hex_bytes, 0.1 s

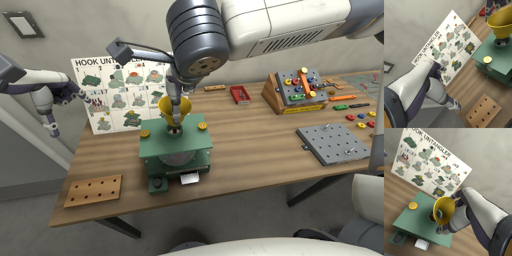R -45 266 312, -11 99 -2, -16 1 99, 59, tips 15 -3 125, 14 98 126, 7 45 62, -10 43 56, -22 42 51. L -287 257 272, 0 100 0, -18 0 -98, 71, tips 15 12 123, 15 -104 124, 6 -44 74, -10 -40 66, -22 -39 60. Base. Head -10 49. Camera 524, 0 75 66, 100 0 0

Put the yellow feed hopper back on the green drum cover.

8077FB84780180E8008BE800800800800800800800800800800800800800800800800800800800800800439800800800800800800800800800800800800800800800800800800800800
